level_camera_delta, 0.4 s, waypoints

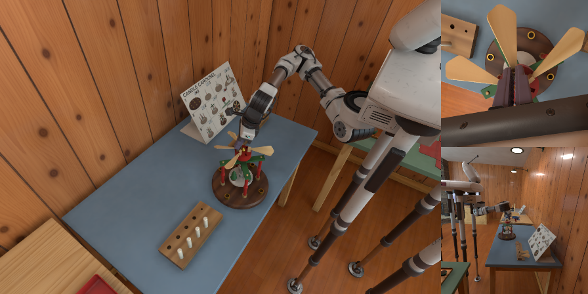R 71 724 711, -30 95 2, 8 0 100, 5. Base. Camera 990, 0 72 70, 100 0 0

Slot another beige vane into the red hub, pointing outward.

R501497501500501500519
